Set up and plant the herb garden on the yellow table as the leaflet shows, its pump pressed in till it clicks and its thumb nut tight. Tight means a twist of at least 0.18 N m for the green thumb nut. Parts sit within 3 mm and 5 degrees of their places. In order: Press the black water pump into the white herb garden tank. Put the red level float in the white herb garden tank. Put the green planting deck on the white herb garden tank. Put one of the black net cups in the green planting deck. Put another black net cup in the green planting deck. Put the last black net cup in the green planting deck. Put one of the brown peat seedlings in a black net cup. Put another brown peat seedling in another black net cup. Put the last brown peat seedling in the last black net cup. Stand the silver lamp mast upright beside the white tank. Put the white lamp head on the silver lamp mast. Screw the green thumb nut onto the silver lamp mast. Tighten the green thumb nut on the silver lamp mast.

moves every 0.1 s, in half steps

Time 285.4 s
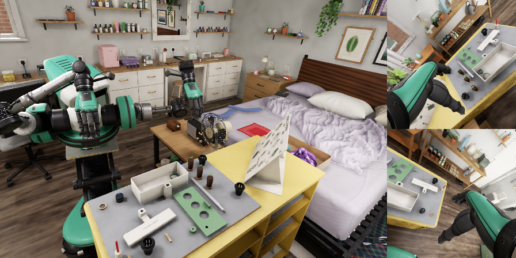C530 R413611444500600500540500409096t515488623i521606624m504606625r487607622l472604602e335603435 L504616500500600500461500592096t515512623i521394624m504394625r487393622l472396602e489640564

hold
hold
R502502504504500498500
R508506508508498496500
R512510514512496492500e494504496
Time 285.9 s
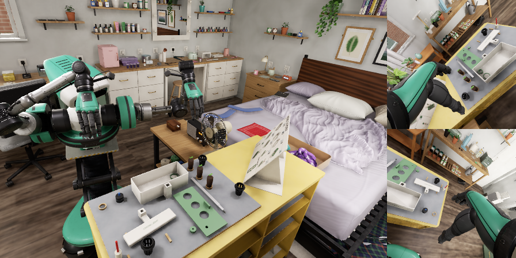C530 R414612445502600504541503409096t515488623i521606624m504606625r487607622l472604602e335604434 L504616500500600500461500592096t515512623i521394624m504394625r487393622l472396602e489640564

R516512520518494488500e490502496
R518514526526494486500e486508492
R522516534532496482500e486512490
R524514542538496480500e484512490
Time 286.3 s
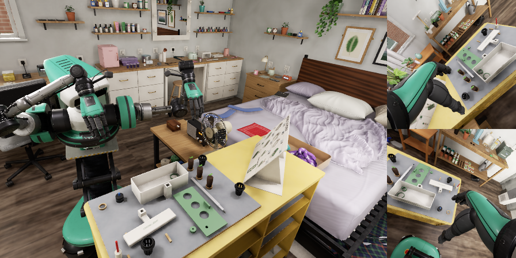C530 R418614451512597521545514412096t515488623i521606624m504606625r487607622l472604602e332605433 L504616500500600500461500592096t515512623i521394624m504394625r487393622l472396602e489640564

R524510550546496478500e482516488
R524504558554498476500e486522486
R524496564562502476500e480522486
R522482566572504478500e476522486
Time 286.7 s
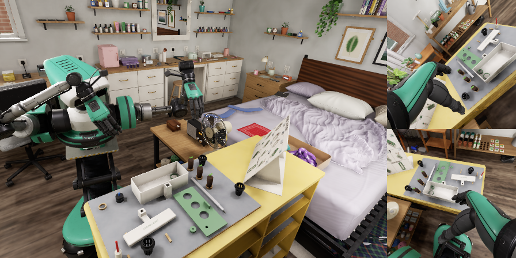C530 R424615465526578556551538423096t515488623i521606624m504606625r487607622l472604602e329609430 L504616500500600500461500592096t515512623i521394624m504394625r487393622l472396602e489640564

R518468566580506478500e474524486
R514452562588512480500e472526486
R510436552596516484500e472530486
R506420534604518488500e472532484
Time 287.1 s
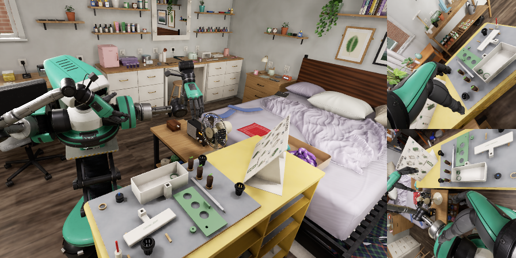C530 R428600481541516590554575462096t515488623i521606624m504606625r487607622l472604602e323614427 L504616500500600500461500592096t515512623i521394624m504394625r487393622l472396602e489640564

R506410512612520494500e470536486
R504402484618522498500e468536488
R502400454624522502500e466536490
R498408426626522506500e464534492
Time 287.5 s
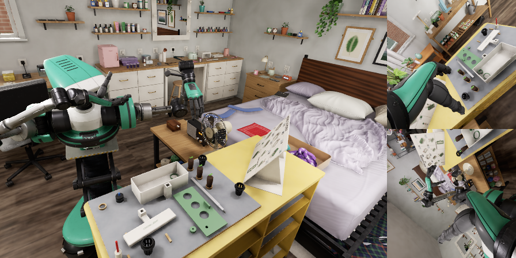C530 R430576474554444563552581527096t515488623i521606624m504606625r487607622l472604602e317621425 L504616500500600500461500592096t515512623i521394624m504394625r487393622l472396602e489640564

R498424402624520510500e462526496
R496446384620518514500e464522498
R494466372616520516500e462520500
R494494366616520518500e466522500
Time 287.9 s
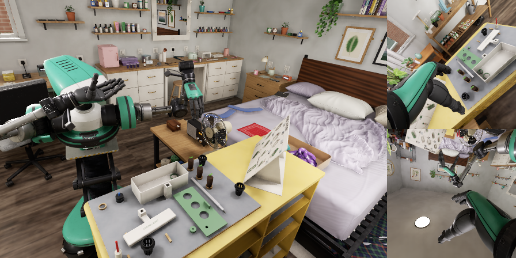C530 R429566450566425501552546572096t515488623i521606624m504606625r487607622l472604602e309626424 L504616500500600500461500592096t515512623i521394624m504394625r487393622l472396602e489640564

R492522364614520518500e470520502
R490552366612520522500e470522502
R484576376610520524500e468518504
R476602378614524528500e466516506
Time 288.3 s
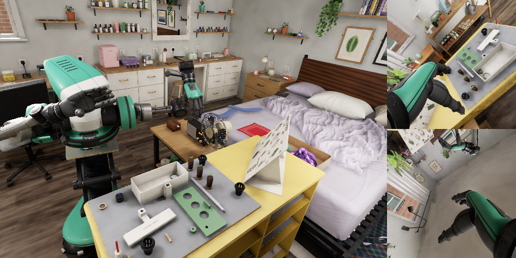C530 R427580415571472435562481576096t515488623i521606624m504606625r487607622l472604602e302630425 L504616500500600500461500592096t515512623i521394624m504394625r487393622l472396602e489640564

R458608376614532526500
R436608378608542524500
R414592382598550518500
R398572390588554512500
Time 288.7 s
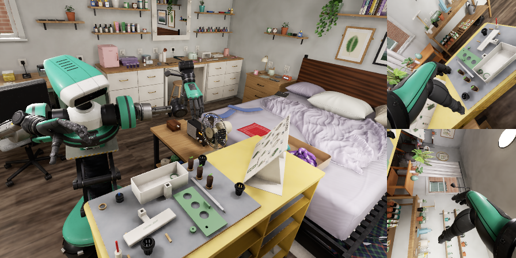C530 R412604388547541422583450523096t515488623i521606624m504606625r487607622l472604602e294632427 L504616500500600500461500592096t515512623i521394624m504394625r487393622l472396602e489640564

R388562402580556506500
R384554420572558504500
R384548440566556502500
R388542458560554500500
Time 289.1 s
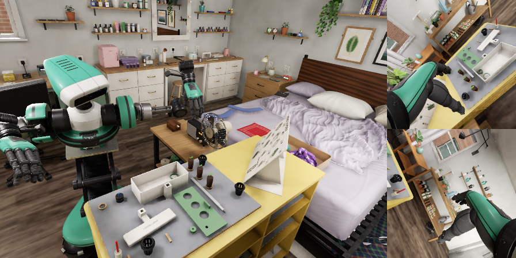C530 R386619373518580443581455462096t515488623i521606624m504606625r487607622l472604602e288632430 L504616500500600500461500592096t515512623i521394624m504394625r487393622l472396602e489640564

R392538472556550500500
R400532484550546500500
R410526492546544500500
R420522500540540502500
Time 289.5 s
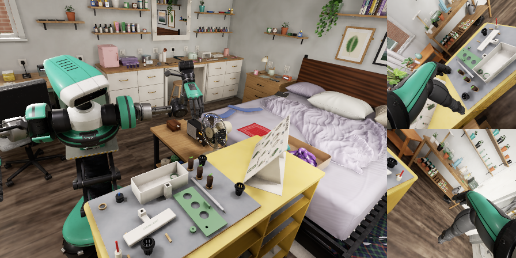C530 R365627371504596474562477425096t515488623i521606624m504606625r487607622l472604602e283632432 L504616500500600500461500592096t515512623i521394624m504394625r487393622l472396602e489640564

R430518504534534502500
R440514508530530500500
R450510508524524500500
R460508508520520502500
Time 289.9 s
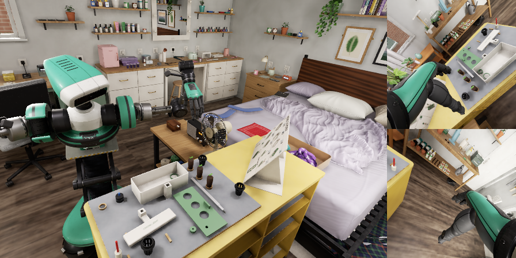C530 R354630374501600492547493412096t515488623i521606624m504606625r487607622l472604602e280631434 L504616500500600500461500592096t515512623i521394624m504394625r487393622l472396602e489640564

R470506508514514502500
R482502504508510500500
R490500502504504500500
hold
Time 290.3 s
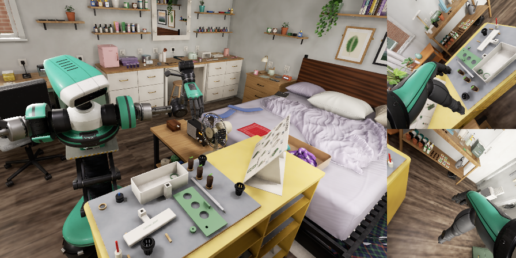C530 R349631375500600500540500408096t515488623i521606624m504606625r487607622l472604602e280631434 L504616500500600500461500592096t515512623i521394624m504394625r487393622l472396602e489640564

hold
hold
L500482502
L500468502
L498464500
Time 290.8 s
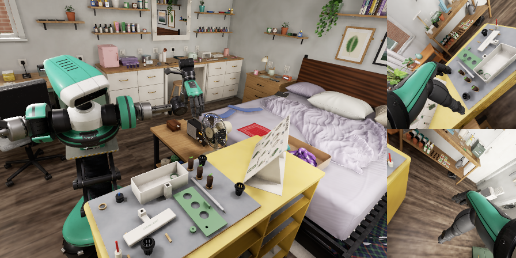C530 R349631375500600500540500408096t515488623i521606624m504606625r487607622l472604602e280631434 L504613500500600500461500592096t515512623i521394624m504394625r487393622l472396602e489636565

L498468500
L500480500
hold
hold
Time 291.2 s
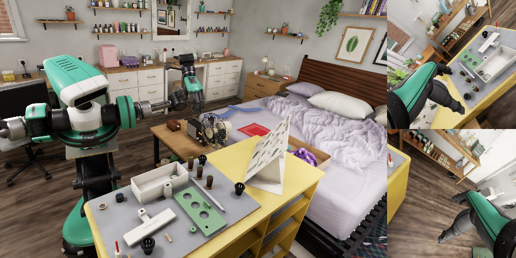C530 R349631375500600500540500408096t515488623i521606624m504606625r487607622l472604602e280631434 L504608500500600500461500592096t515512623i521394624m504394625r487393622l472396602e488631566

hold
hold
B503506503
B508517509
B514528515
